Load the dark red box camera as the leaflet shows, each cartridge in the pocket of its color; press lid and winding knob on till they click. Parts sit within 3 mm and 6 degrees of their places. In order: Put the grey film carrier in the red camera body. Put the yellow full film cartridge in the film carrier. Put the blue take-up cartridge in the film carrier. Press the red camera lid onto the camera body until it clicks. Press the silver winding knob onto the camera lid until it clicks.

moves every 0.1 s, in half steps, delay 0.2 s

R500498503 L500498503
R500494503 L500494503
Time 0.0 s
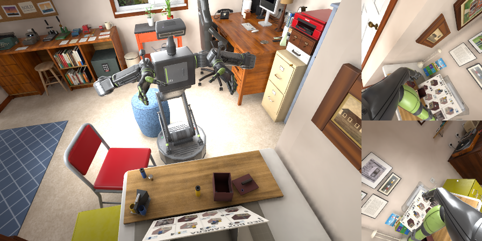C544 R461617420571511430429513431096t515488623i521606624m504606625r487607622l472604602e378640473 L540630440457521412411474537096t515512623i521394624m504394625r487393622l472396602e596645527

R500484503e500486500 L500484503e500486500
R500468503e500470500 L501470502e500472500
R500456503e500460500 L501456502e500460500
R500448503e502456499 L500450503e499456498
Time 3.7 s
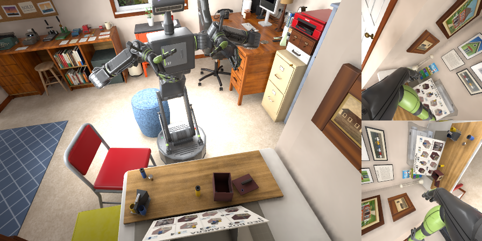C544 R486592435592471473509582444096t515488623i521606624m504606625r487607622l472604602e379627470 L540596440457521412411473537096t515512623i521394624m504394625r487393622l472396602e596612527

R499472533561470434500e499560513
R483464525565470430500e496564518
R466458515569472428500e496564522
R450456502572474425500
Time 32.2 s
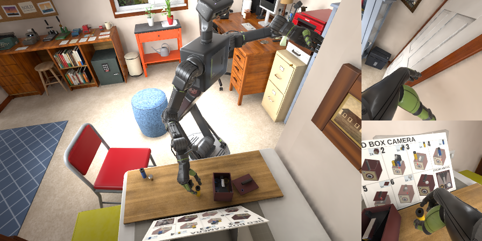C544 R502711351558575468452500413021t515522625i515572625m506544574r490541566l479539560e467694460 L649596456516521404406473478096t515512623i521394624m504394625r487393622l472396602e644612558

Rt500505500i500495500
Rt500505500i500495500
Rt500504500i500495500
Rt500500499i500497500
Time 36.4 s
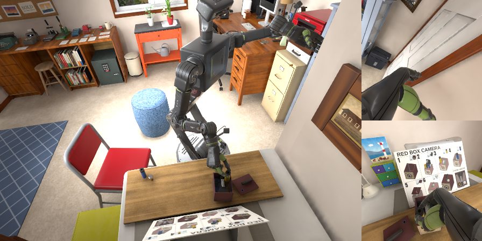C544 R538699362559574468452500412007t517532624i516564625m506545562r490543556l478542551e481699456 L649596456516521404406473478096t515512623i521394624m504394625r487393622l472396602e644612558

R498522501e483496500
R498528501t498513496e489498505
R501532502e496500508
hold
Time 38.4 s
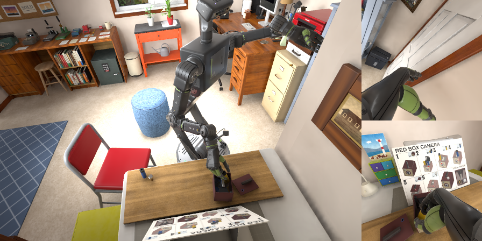C544 R538703362558574467452499413017t515524624i515570626m507543574r490540566l478540559e478698456 L649596456516521404406473478096t515512623i521394624m504394625r487393622l472396602e644612558

R460476507500504500500m500500501
R423486516500508500500m500500499
R398492522499510498500m500500498e435482550
R384494525499512498500m500499498e431476558
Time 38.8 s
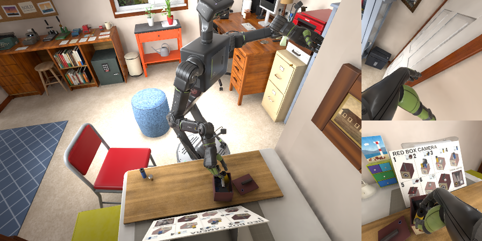C544 R529699363557574466449500414017t515524624i515570626m506544578r490540566l479539560e473697458 L650597455516521404406473478096t515512623i521394624m504394625r487393622l472396602e644612558

R382498524500516500500m500500498e437472560
R383500523501518502500m500500498e425456557
R383498523501518502500m500500498e427448556
R383498523500520500500e427440556
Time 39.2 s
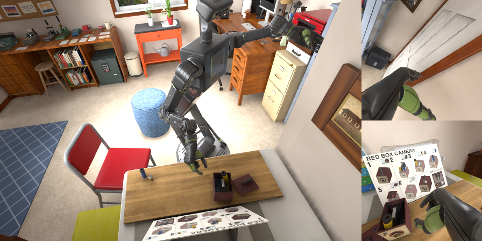C544 R504699369553574459440500420017t515524624i515569625m506544575r490540566l479539560e457690471 L649596456516521404406473478096t515512623i521394624m504394625r487393622l472396602e644612558

R384500525500520500500e441442558
R383498523500520500500e461452558
R383498523500520500500
R383498523501520502500e493470555
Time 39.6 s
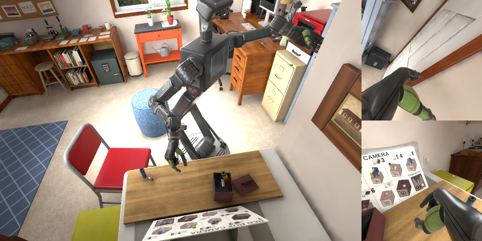C544 R477699373547574452428500430017t515524624i515569625m506544574r490540566l479539560e445678484 L649596456516521404406474478096t515512623i521394624m504394625r487393622l472396602e644612558

R383498523501520502500e492468547
R386500523500518500500
R385502522500516500500
R385502522501514502500e488468528
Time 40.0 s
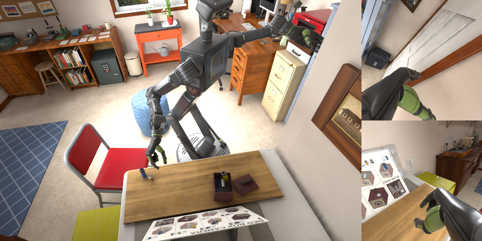C544 R452699378540575446419500441017t515524624i515569625m506544574r490540566l479539560e442670495 L649596456516521404406474478096t515512623i521394624m504394625r487393622l472396602e644612558

R404502518501510502500e503492518
R429506515500508500500e514512509
R459510508e518520504
R484510502e514518499
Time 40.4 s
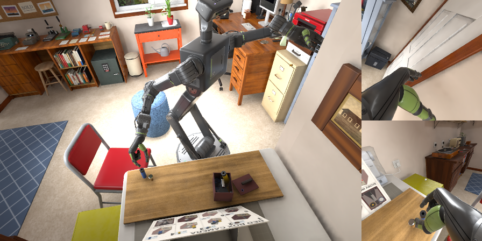C544 R430700383535575444415501448017t515524624i515569625m506544574r490540566l479539560e441666499 L649596456516521404406474478096t515512623i521394624m504394625r487393622l472396602e644612558

R496506501
R500504500
hold
hold
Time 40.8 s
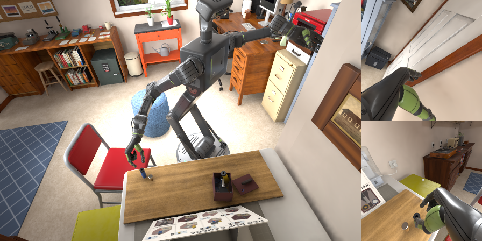C544 R428701383535575443414500448017t515524624i515569625m506544574r490540566l479539560e443669499 L649596456516521404406474478096t515512623i521394624m504394625r487393622l472396602e644612558

R501498502
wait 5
R502500499
hold
hold
hold
R524494495498498501500t500494500i500506500
R547492490497494500500
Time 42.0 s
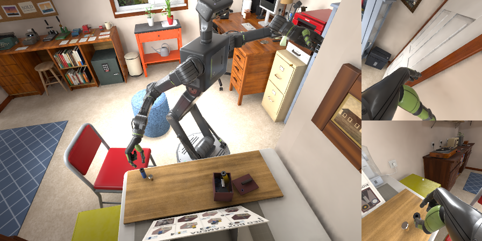C544 R428702383535575443414501448017t515524624i515569625m506544574r490540566l479539560e443669499 L649596456516521404406474478096t515512623i521394624m504394625r487393622l472396602e644612558

R572490487497486500500
R591488483496480498500
R605486478495476496500
R611484476495472494500
